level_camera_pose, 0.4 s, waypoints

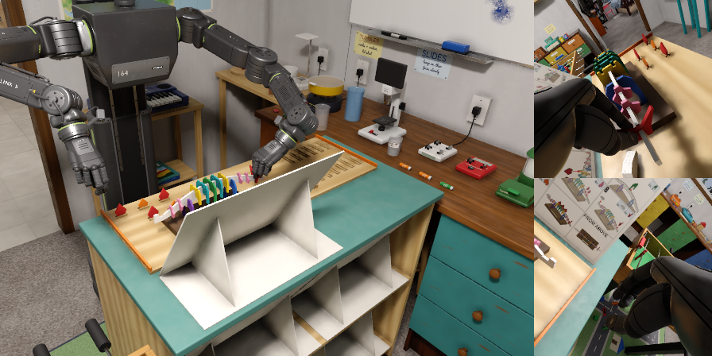R -368 543 849, 0 100 0, 64 0 -76, 19, tips 13 24 105, 20 55 105, 5 55 105, -9 34 55, -19 34 49. L -3 628 1069, -22 97 7, 75 13 65, 0, tips 13 -29 105, 14 -45 106, 5 -36 57, -9 -35 50, -18 -34 46. Base. Camera 721, 2 51 86, 100 -4 0
R408636462500600500564500424019t500500500i500500500m500500500r500500500l500500500 L499657517478597507575513565000t500500500i500500500m500500500r500500500l500500500 B500500500

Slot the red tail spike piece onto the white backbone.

R408636462500600500565500424020t500500499l501500499 L499654517478597507575513565008t500507500i498491500m500500501r500501501
